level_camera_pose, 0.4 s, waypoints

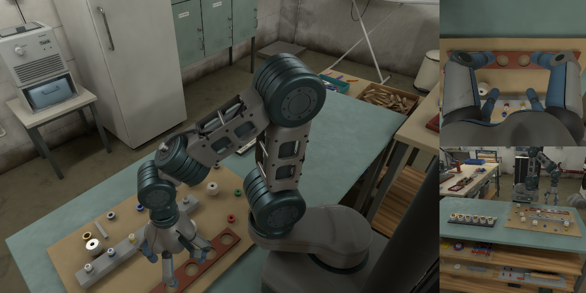R -134 655 373, 1 100 0, -100 1 3, 96, tips 0 -58 157, 57 0 157, 0 57 157, -57 0 157. Base. Camera 771, -3 64 77, 100 4 0
R466664343501600500400501503096t500500500i500500500m500500500r500500500 B500500500

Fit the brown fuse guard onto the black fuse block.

R466685343500600500400500504096
